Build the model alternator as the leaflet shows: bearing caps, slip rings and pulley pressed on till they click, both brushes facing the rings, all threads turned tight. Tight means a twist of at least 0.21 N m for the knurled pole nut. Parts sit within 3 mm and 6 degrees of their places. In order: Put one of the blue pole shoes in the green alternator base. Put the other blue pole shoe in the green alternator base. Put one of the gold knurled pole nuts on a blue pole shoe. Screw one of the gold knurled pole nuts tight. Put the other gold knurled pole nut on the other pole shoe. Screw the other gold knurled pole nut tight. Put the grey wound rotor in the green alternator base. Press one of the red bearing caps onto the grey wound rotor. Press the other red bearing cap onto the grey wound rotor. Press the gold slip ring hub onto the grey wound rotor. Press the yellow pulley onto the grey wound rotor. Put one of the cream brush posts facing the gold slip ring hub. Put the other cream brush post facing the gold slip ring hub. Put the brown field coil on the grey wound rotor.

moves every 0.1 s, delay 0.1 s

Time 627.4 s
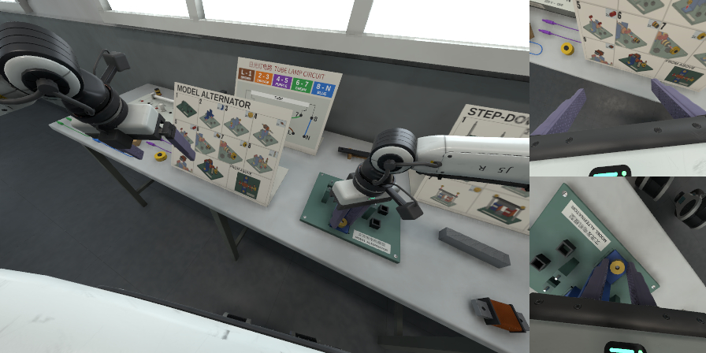C548 R550620306499600501402499480036e609530264 L431581335502591542600500496128e367537271 E512548

hold
hold
hold
R500500500500512500500
R500500500500533500500
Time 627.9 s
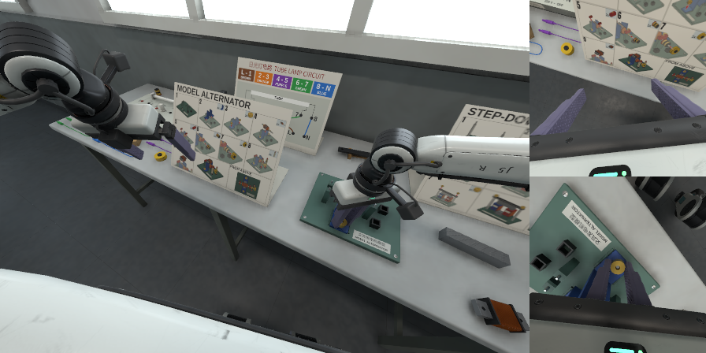C548 R550620306499600501402500480026e609530264 L431581335502591542600500496128e367537271 E512548

R500500500500548501500e498497501
R499500500500553501500
R499500500500553501500
R499500500500553502500
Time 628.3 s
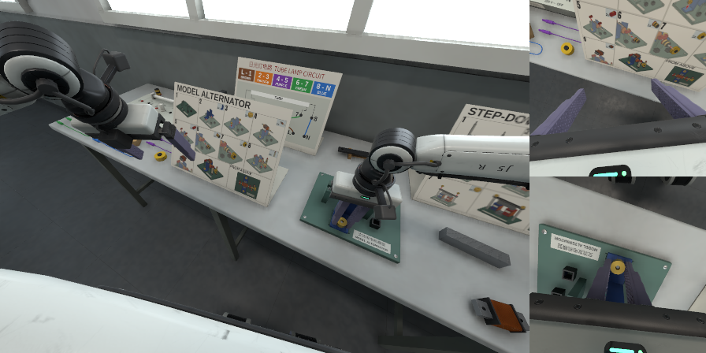C548 R550620306500600501409500542026e608528264 L431581335502591541600500496128e367537271 E512548

R499500500500553502500
R499500500500553502500e501498499
R499500500501553502500
R499500500501554501500
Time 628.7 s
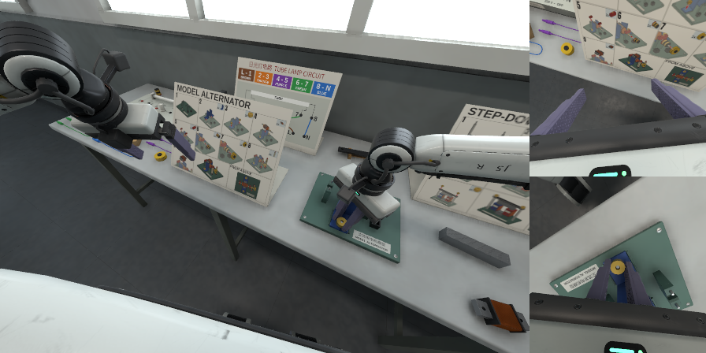C548 R550620306500600500466500594026e608529265 L431581335502591542600500496128e367537271 E512548

R499500500501554501500
R499500500501553501500e499498500
R499500501501553501500
R499500501501553501500
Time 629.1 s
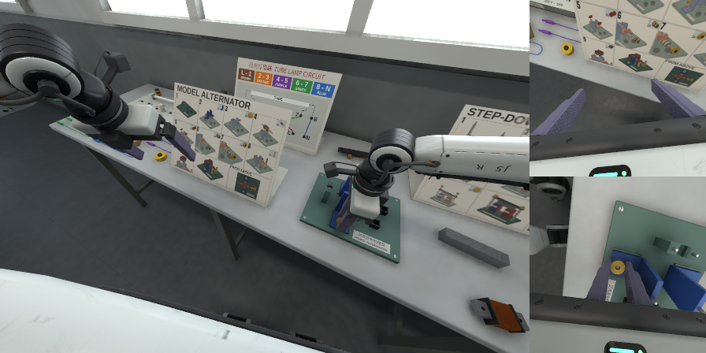C548 R550620306500600500545500589026e608528265 L431582335502591541600500496128e367538271 E512548

R499500501501553501500e501498499
R499500501501553501500
R499500501501553501500
R499500501501553501500e501499499
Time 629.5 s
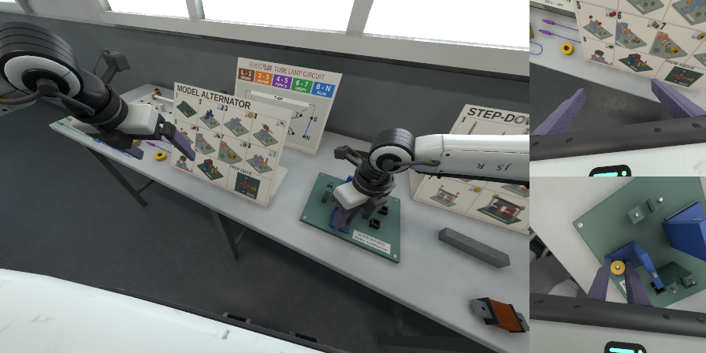C548 R550620306500600500592500540026e608528265 L431581335502591542600500496128e367537271 E512548

R499500501501554501500
R500500501501554501500e499497500
R500500501501553501500
R500500501501553502500
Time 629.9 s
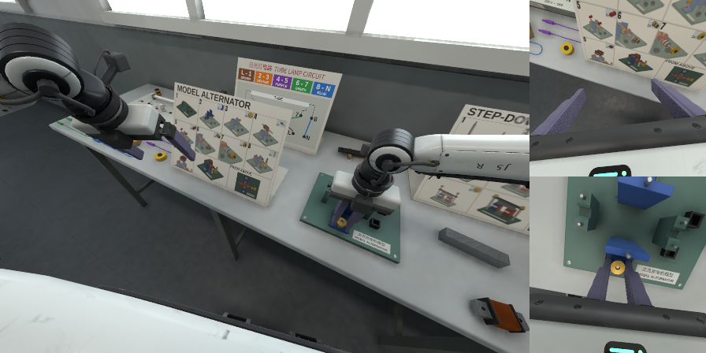C548 R550620306500600500592500461026e607527265 L431582335502591542600500496128e367538271 E512548

R500500501501548502500
R500500501501539501500e499497500
R500500501501533501500
R500500501501531501500
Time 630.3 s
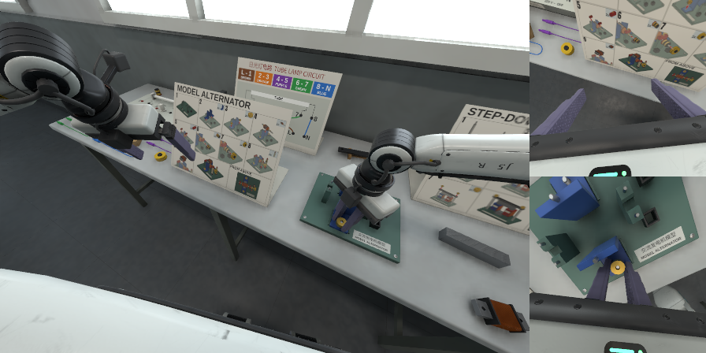C548 R550620306500600501536501407026e607526265 L431581335502591542600500496128e367537271 E512548

R500500501500530501500
R500500500500531500500
R500500500500525500500
R500500500500513500500
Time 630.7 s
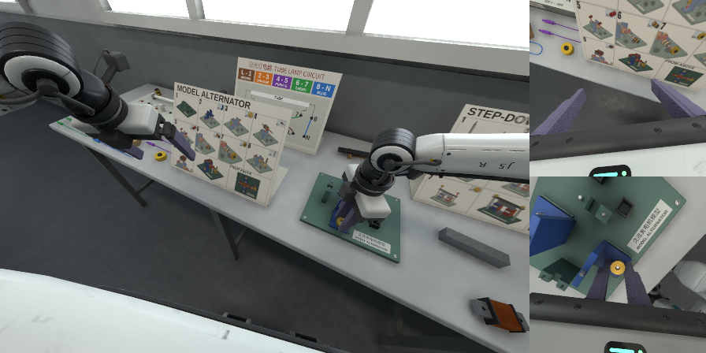C548 R550620306499600501493501400027e607526265 L431581335502591542600500496128e367537271 E512548

hold
hold
R500500500500500500511
hold
hold
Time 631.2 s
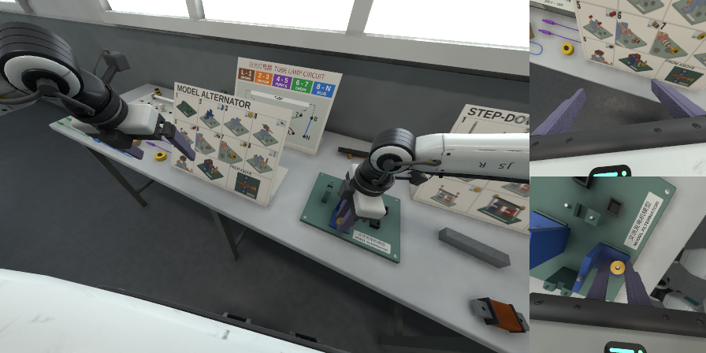C548 R550620306499600501482500402027e607526265 L431581335502591542600500496128e367537271 E512548

hold
R500498500
R500488500
R500477500
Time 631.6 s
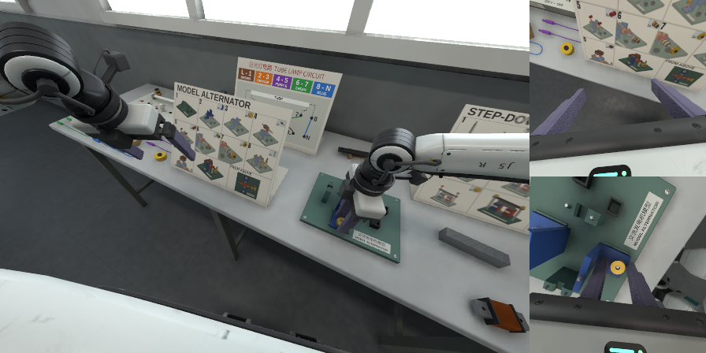C548 R550620306499600501482500402038e607526265 L431581335502591542600500496128e367537271 E512548

R500472500
R500474499500500500500e501484494
R500484499
hold
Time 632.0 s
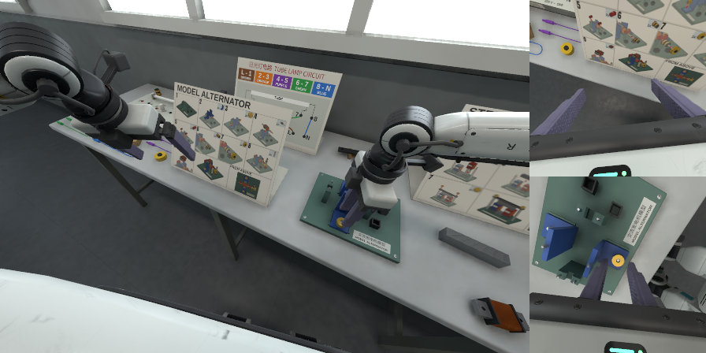C548 R550609306499600501482501402038e608521262 L431581335502591542600500496128e367537271 E512548

R500500500
hold
R500498500501500500508
R500487501504499500500
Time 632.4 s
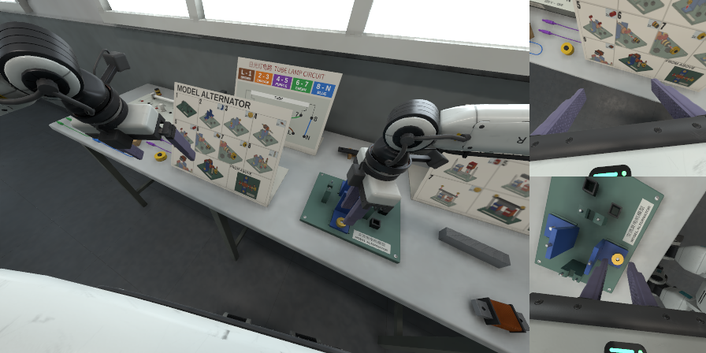C548 R550608306499600501482501402038e608520262 L431581335502591541600500496128e367537271 E512548

R502473502507496500500
R507458502511493499500
R515450500514490497500
R532458494514488494500
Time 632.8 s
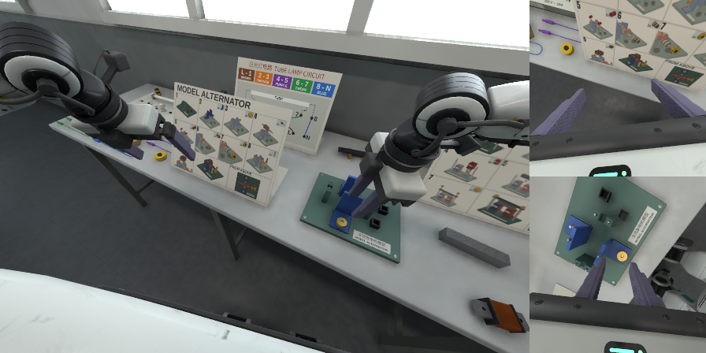C549 R552594306500599514489514402046e612515256 L431581335502591541600500496128e367537270 E512548

R549471489511487490500
R558484486508487489500e528510447
R561493484506487488500e525518445
R562499482503488488500e521525446
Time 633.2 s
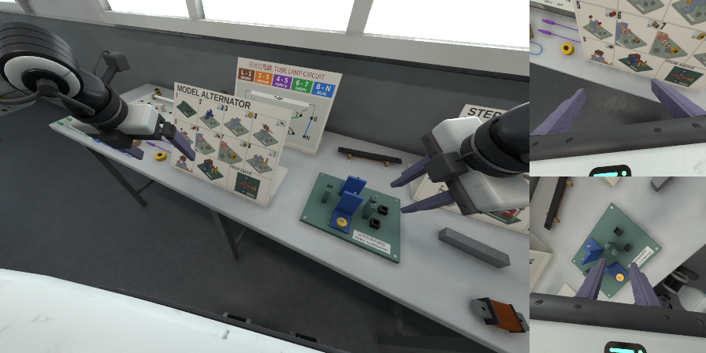C548 R573583302508595531512530405046e623515235 L431582335502591541600500496128e367538270 E512548

R562501480500488488500e515529449
R561502478498488488500e510531451
R561503476496488488500
R561504475493489489500
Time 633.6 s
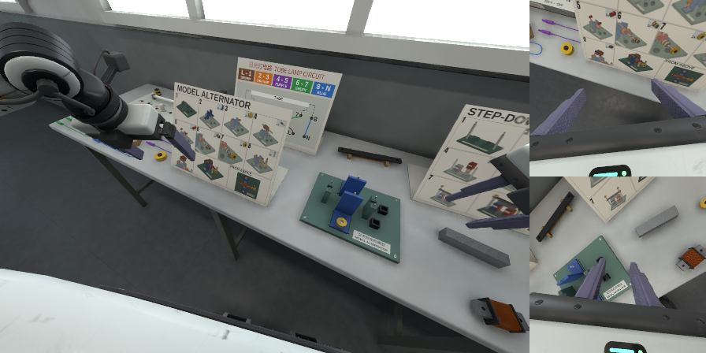C548 R600583293518592535534527410046e631528211 L431582335502591542600500496128e367538270 E512548

R560504474492489489500
R560504474491488491500
R560503474490488493500
R559503474489488495500e495516481
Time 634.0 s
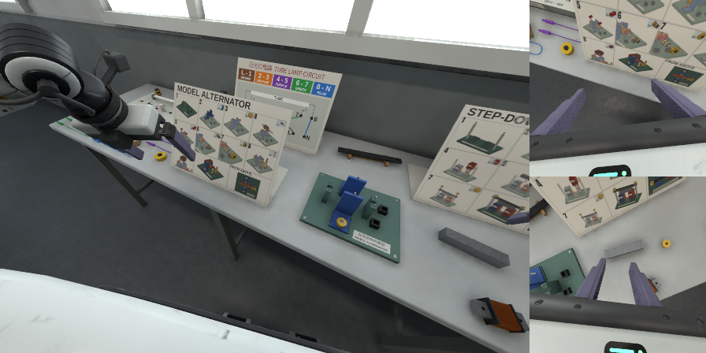C548 R625584282524593529553512416046e630540195 L431582335502591541600500496128e367538270 E512548

R558503475489488498500e496513489
R557507476488488500500e498508495
R555514476487488502500
R545530480487488505500
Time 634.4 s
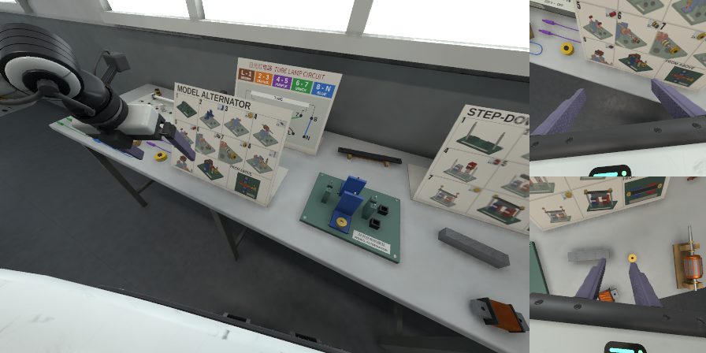C548 R650587271521596518568498427046e628546189 L431582335502591542600500496128e367538271 E512548

R533545485488489508500
R518555491491492509500
R506557495493495509500
R501548498495497507500
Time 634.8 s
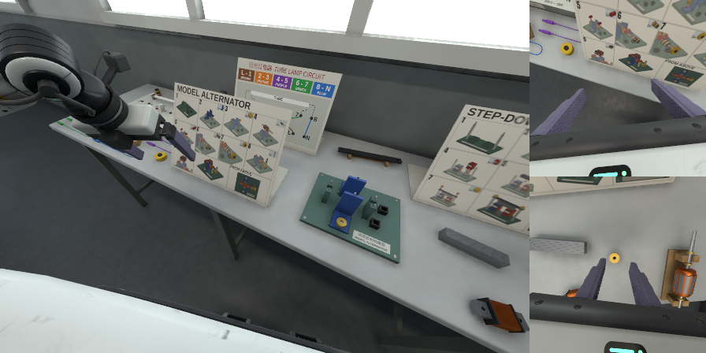C548 R662606265507600504578498438046e629543192 L431582335502591542600500496128e367538270 E512548

R499535499497498505500
R499519500
R500506500
R500500500500500500500
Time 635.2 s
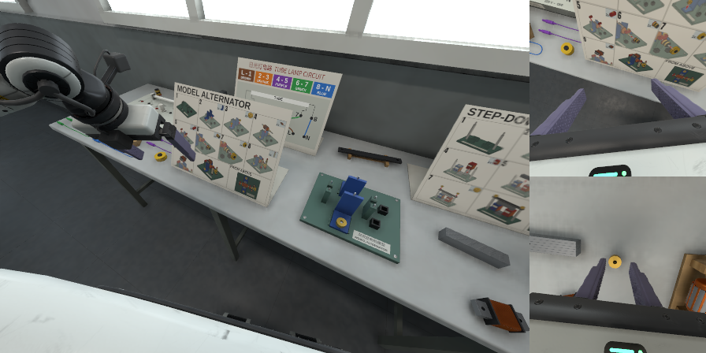C548 R661619265500600500580500440046e630540197 L431582335502591542600500496128e367538270 E512548

R500500500
hold
R500501500
R498508502
R496515504
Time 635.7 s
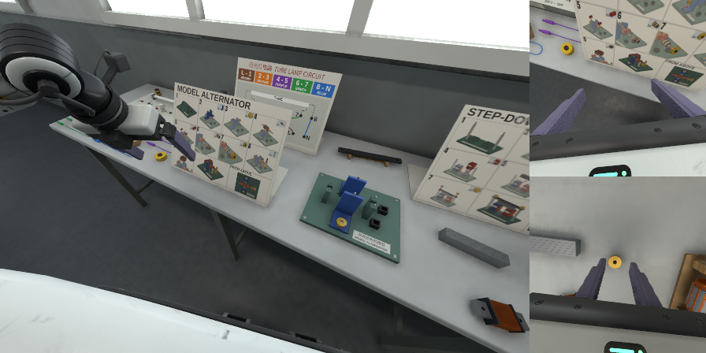C548 R661619265500600500580500440046e630540198 L431582335502591542600500496128e367538270 E512548

R497517503
R499513501
R500507500
R500502500
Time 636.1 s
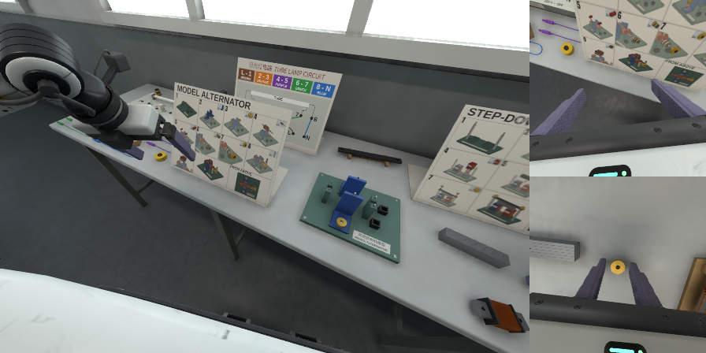C549 R660625266500600500580500440046e631539200 L431582335502591541600500496128e367538270 E512548

hold
R500500500
R500500500500500500460
R500500500500500500460
R500500500500500500460
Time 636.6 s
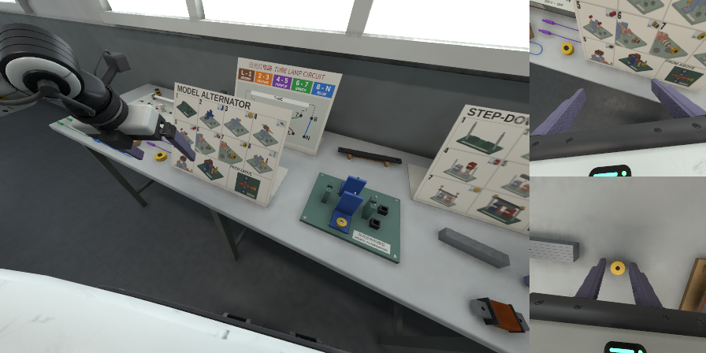C548 R660626266500600500580500440046e631539200 L431582335502591542600500496128e367538270 E512548

R500500500500500500460
R500500500500500500474
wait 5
R500488500
R500473500500500499500
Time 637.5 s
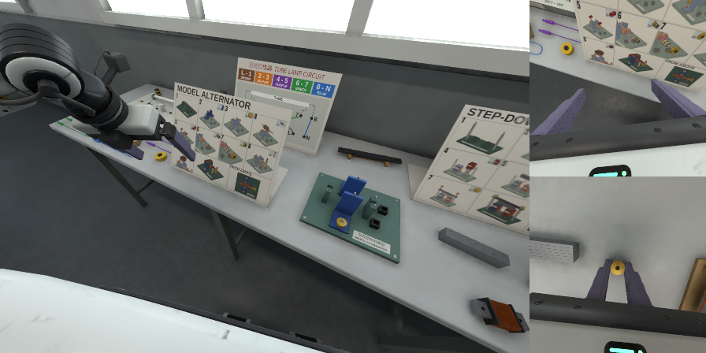C548 R660626266500600500580500440026e631540200 L431582335502591542600500496128e367538270 E512548

R501458501501498496500
R501448501503496493500
R501442502504494491500
R498442505504492490500
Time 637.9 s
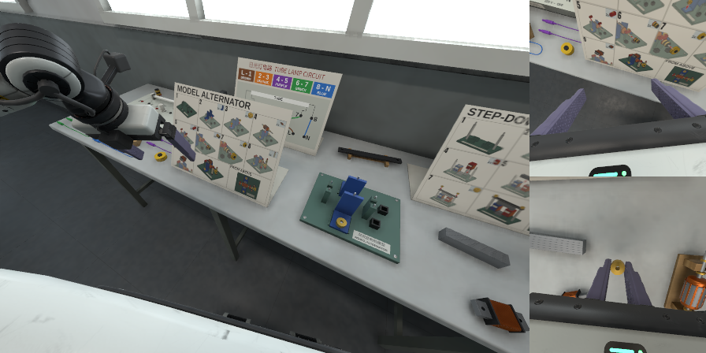C549 R661609266506600503582497443026e630541194 L431582335502591541600500496128e367538270 E512548

R486449516505488489500
R474459527506486489500
R464474534506485490500
R457487539505484492500
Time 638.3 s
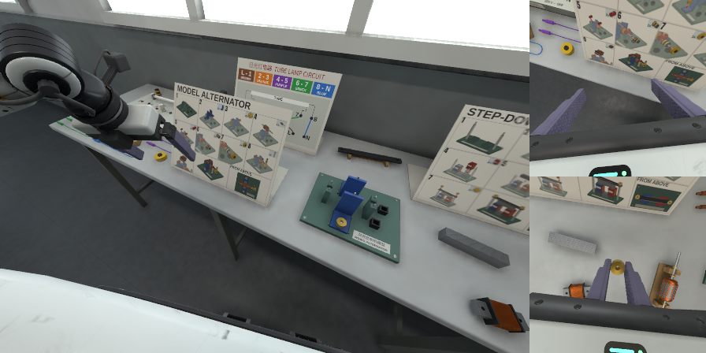C548 R657589271519597512588488454026e629541192 L431582335502591541600500496128e367538271 E512548

R454495540505484494500
R453498541504484495500
R453499540503484497500
R452500540502483498500
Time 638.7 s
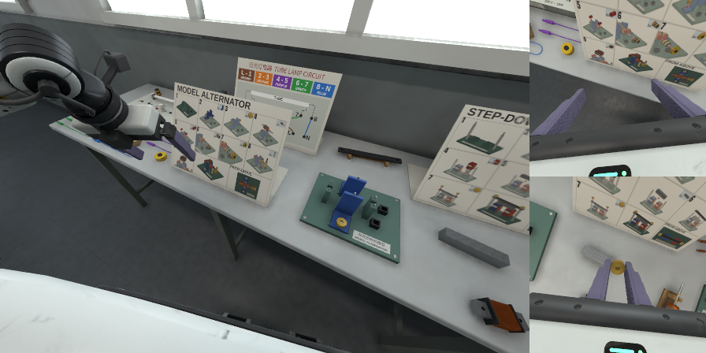C548 R636583290527593526595479476026e631536201 L431582335502591542600500496128e367538271 E512548

R452500539502483499500e499482534
R452499539501484500500
R452499539500484500500
R451501538498484501500
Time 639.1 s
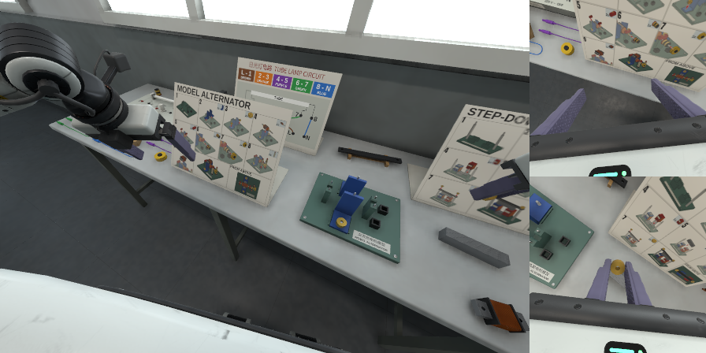C548 R615583307522591534597477500026e631529216 L431582335501591542600500496128e367537271 E512548

R451501538497484501500e486483547
R451501538496484501500e482485548
R452502537495484501500e477487549
R452503536493485502500e472490550
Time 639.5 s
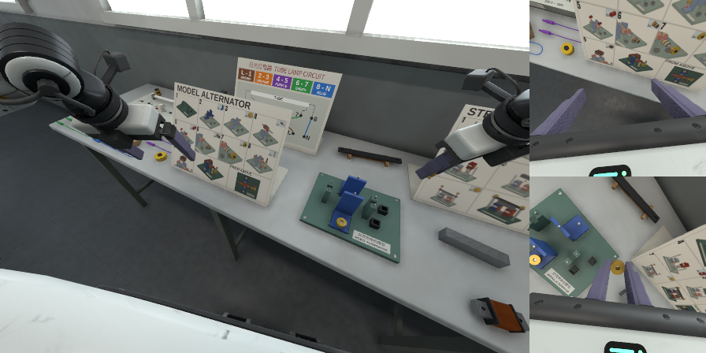C548 R594583324513593533594478524026e624521238 L431582335501591542600500496128e367538271 E512548

R453508534491484502500e467496551
R455516531489484502500e463503550
R467533521486486502500
R481547510483489502500
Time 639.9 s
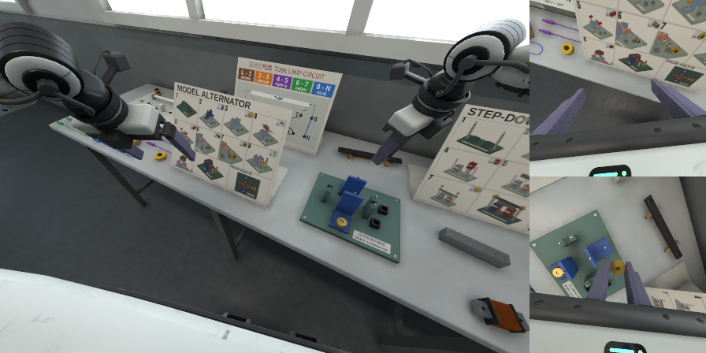C548 R573587338504598521586486549026e610519260 L431581335501591542600500496128e367537271 E512548

R493550502486492502500
R499545499491495501500
R501534498496498500500
R501523499
